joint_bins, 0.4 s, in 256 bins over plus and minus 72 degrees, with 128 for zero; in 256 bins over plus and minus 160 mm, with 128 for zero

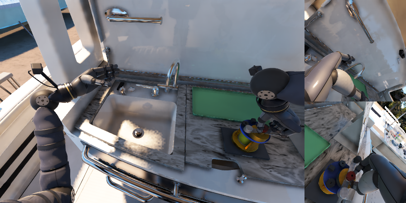R joints 116 56 -119 122 82 -110 153, 425 -336 148, 0 0 -100, -3 -100 0, 6, tips 13 32 124, 15 62 125, 6 45 63, -11 43 56, -22 42 51. L joints 15 14 21 118 80 -70 55, 518 204 257, 14 -99 7, -99 -13 7, 96, tips 15 12 123, 21 -106 124, 4 -106 125, -13 -107 122, -28 -104 102. Torso joints 730. Base. Camera 128 10 542, 69 9 -72, 12 -99 0

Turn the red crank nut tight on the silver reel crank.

129 131 128 132 121 131 117 11 121 116 131 127 138 131 128 128 128 128 128 128 128 128 128 128 128 128 128 128 128 128 255 128 128 128 128 128 128 128 128 128 128 128 128 128 128 128 128 128 128 128
